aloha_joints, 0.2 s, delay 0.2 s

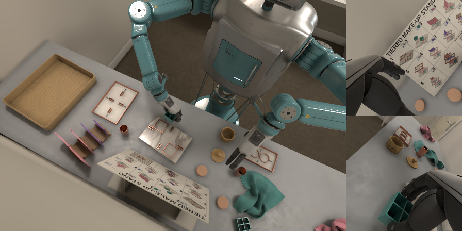R joints 90 40 -112 96 113 -37 -50, 446 -107 78, 0 0 -100, 2 100 0, 45, tips 15 16 124, 24 76 125, 7 76 125. L joints 120 56 -105 120 69 -72 69, 497 225 299, 0 0 -100, -100 0 0, 96, tips 15 12 123, 23 -106 124, 6 -106 125. Torso joints 330. Base. Camera 835 148 1009, -37 -24 -90, -63 78 6
[2.087, 0.971, -1.829, 2.096, 1.212, -1.255, 1.201, 1.00, 0.015, 0.012, 0.123, 0.023, -0.106, 0.124, 0.006, -0.106, 0.125, 1.576, 0.692, -1.946, 1.675, 1.968, -0.637, -0.879, 0.47, 0.015, 0.016, 0.124, 0.024, 0.076, 0.125, 0.007, 0.076, 0.125, 0.330, 0.000, 0.000, 0.000]

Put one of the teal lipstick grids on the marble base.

[2.089, 0.971, -1.828, 2.098, 1.213, -1.257, 1.202, 1.00, 0.015, 0.012, 0.123, 0.023, -0.106, 0.124, 0.006, -0.106, 0.125, 1.468, 0.568, -1.816, 1.272, 2.170, -0.864, -1.274, 0.32, 0.016, 0.032, 0.122, 0.023, 0.067, 0.124, 0.006, 0.067, 0.123, 0.330, 0.000, 0.000, 0.000]
